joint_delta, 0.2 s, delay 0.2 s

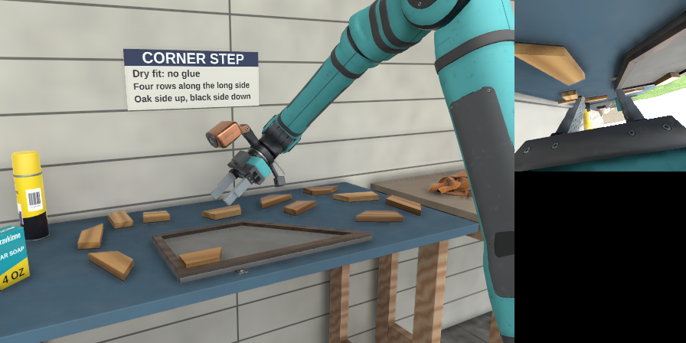R joints -19 17 105 54 74 -119, 659 395 65, -33 71 -62, -91 -42 0, 58. Camera -312 429 325, 97 -12 -20, -12 -99 -1

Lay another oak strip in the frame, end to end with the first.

R518550448488520487500
